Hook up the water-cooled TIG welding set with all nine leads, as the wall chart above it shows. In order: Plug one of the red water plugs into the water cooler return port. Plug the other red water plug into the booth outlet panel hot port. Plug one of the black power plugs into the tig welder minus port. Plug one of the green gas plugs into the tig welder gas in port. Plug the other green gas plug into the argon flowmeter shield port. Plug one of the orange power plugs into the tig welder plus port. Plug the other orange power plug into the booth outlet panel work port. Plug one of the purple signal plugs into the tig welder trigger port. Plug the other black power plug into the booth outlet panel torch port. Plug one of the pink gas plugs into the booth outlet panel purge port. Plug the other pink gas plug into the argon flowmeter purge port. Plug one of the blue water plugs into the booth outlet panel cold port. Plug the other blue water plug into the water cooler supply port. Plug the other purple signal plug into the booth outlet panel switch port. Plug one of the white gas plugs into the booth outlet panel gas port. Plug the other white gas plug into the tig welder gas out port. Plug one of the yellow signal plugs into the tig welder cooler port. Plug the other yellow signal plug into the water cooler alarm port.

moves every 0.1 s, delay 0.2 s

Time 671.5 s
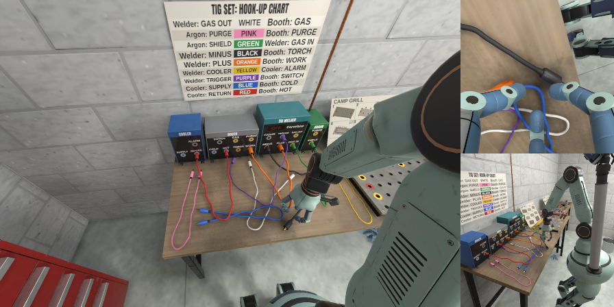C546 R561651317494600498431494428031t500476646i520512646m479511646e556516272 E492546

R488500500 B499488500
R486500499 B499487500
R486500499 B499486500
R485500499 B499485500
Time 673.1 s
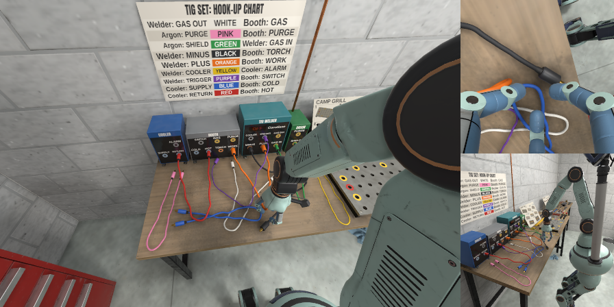C546 R538651316494600498431494428031t500476646i520512646m479511646e548515271 E492546

R496500499 B500497500
R498500500
hold
hold
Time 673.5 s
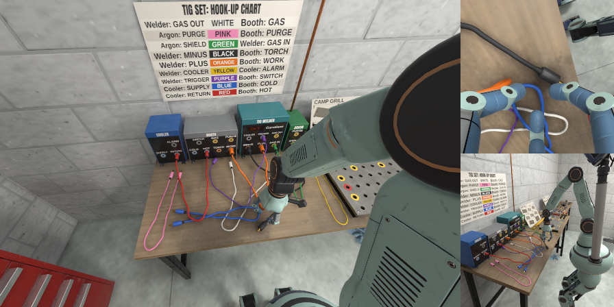C546 R536651315494600498430494428031t500476646i520512646m479511646e548515271 E492546

hold
hold
R501504500500497500500
R501509501500493500500
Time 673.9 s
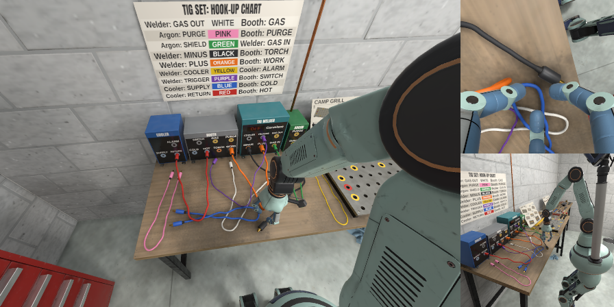C546 R536651316494600498430494428031t500476646i520512646m479511646e548515271 E492546

R502514501500489500500
R503517501500487500500
R503520500500487500500
R503521501500489500500
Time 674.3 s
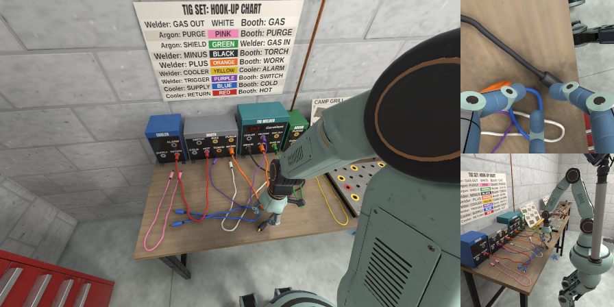C546 R537656316494600497442494419031t500476646i520512646m479511646e548518276 E492546

R502520501500494500500
R501519500
R500514500
R500508500
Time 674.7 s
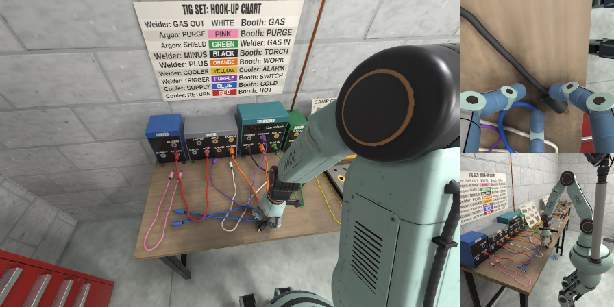C546 R538665316494600496451494413031t500476646i520512646m479511646e547523285 E492546

R500503500
hold
hold
hold
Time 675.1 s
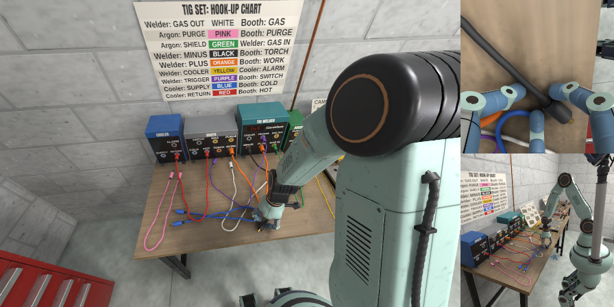C546 R538667316494600496450494413031t500476646i520512646m479511646e546524287 E492546

R500500499499492502500t500505500i496497500m504498500
R500499499498485503500
R501499499497489504500t500505500m504498500
R501500499497496505500t500505500i496497500m504498500
R501500500497499504500t500505500i496498500m504498500
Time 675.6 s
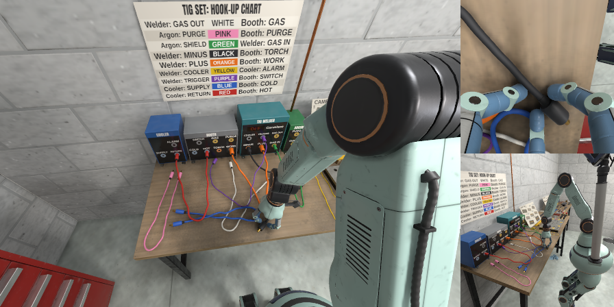C546 R538667316492599494462491408024t500481646i517510647m482510646e547525288 E492546

R501499500497500502500t500505500i496498500m500501500
R500499500t500505500i499500500m500501500
Rt500505500
Rt500505500
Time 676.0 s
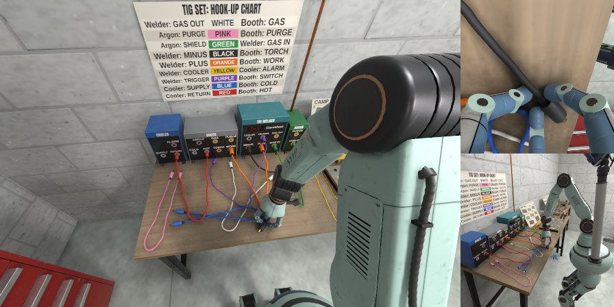C546 R538667315488599489464485408018t500486647i515509647m483509647e549525289 E492546

Rt500506499
Rt500506499
Rt500506499
Rt500506499
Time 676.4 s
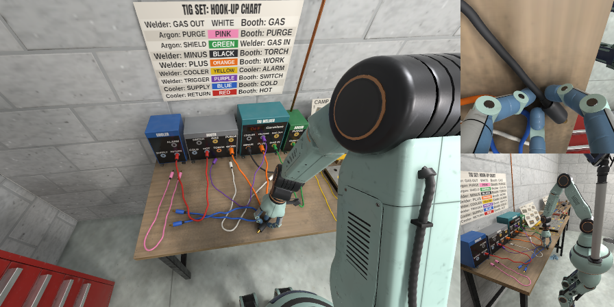C546 R538667315488599489464485408016t500491647i516510648m483510647e549525289 E492546

Rt500506499
Rt500506499
Rt500505497i493494496m506496497
Rt500511493i484489491m515491492
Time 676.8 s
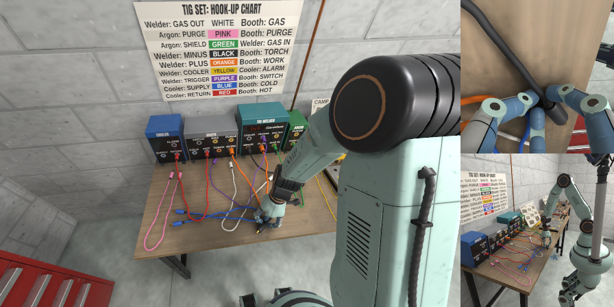C546 R538667315488599489464485408014t500494647i516511648m483510647e549525289 E492546

Rt500513491i482486489m517490491
R500497500i483487490
R501490500500500501500t500512494m508495496
R501485500
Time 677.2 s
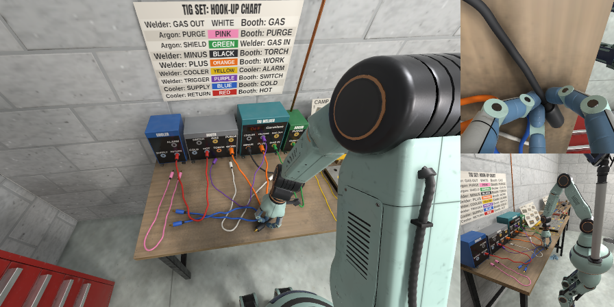C546 R538667315488599489464485408003t500497646i513511646m493504642e549525288 E492546

R501485499500500501500t500512493
R500489500m507496496
R500495500
Rt500514491i481486488m510494494
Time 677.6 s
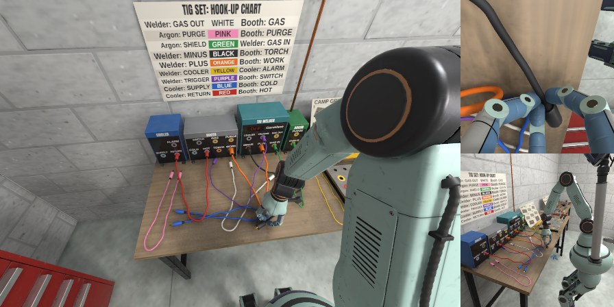C546 R539661315486598489465485408003t500497646i513511647m492504643e550522283 E492546

Rt500515491
Rt500512493i484487491m507496496
R499495500500504500500
R497484501500512500500
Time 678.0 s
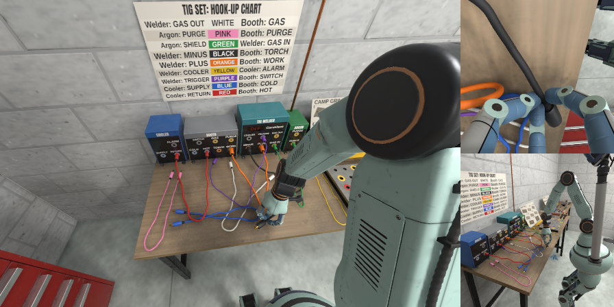C546 R539660315486598489465485408003t500497646i513511647m493504642e550521283 E492546

R494472502500520500500
R490462503501527501500t500513492i483487489m508496495
R487455505501532501500t500516490i480485487m512494493
R484452508500535500500t500519488i476483484m515492490
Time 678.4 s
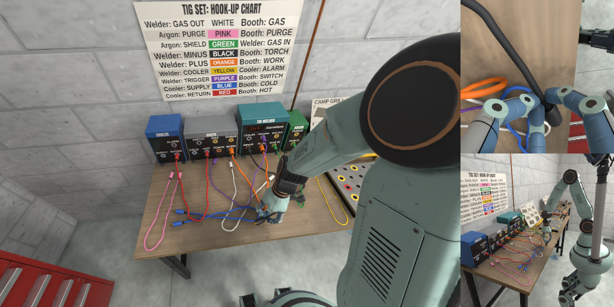C546 R537652316484598493445485418003t500496646i513511647m492504643e550516272 E492546

R482456511499535500500t500521486i474482481m517490488
R481462512500535501500t500523484i471480478m519489485
R482468512500534501500t500525481i469479474m522488482
R481469514500535501500
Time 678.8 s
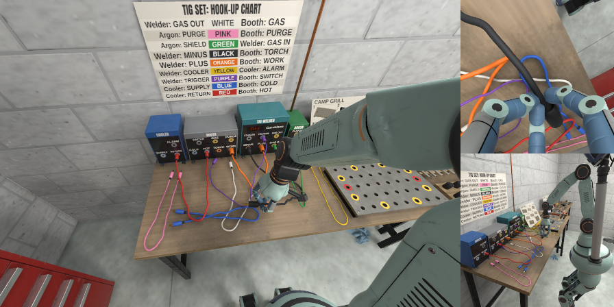C546 R530632320483598503412486455002t500497646i513510647m493503642e551510255 E492546

R479471516500535502500t500525482
R477473518500535502500m521488483
R476476520500535501500i469480475
R476482522500535501500
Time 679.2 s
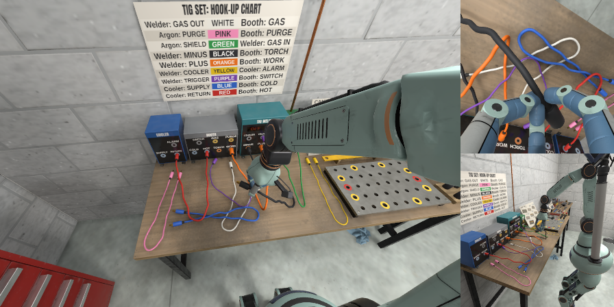C546 R520618328485598513402484511002t500497646i513510646m494503642e552510250 E492546

R476490525500532501500
R473498532500526501500
R471509537500518501500
R473521539500513501500
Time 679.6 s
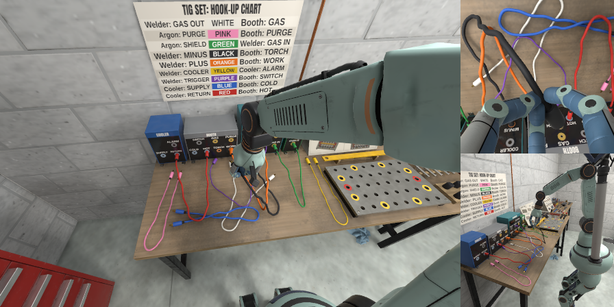C546 R511612337491598518415483550001t500497646i513509646m494503642e547511258 E492546

R476531539501510501500
R480536538501509501500
R483539536501508501500
R487542534
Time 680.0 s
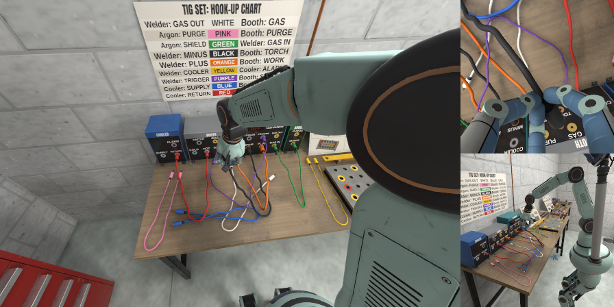C546 R498624356494598520427482566001t500497646i513509646m494503642e537520277 E492546

R490546532
R493547532
R496542530
R497533528
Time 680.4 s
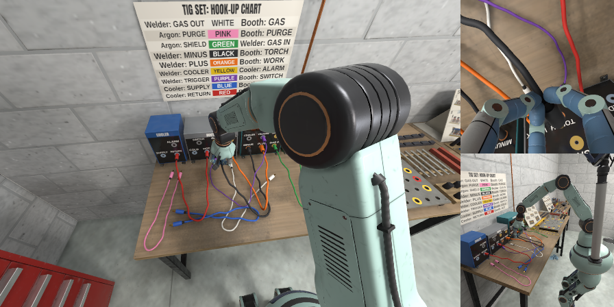C546 R494641369495598520430482569001t500497646i513509646m494503642e529533294 E492546

R498522524
R499511518
R499505512
hold
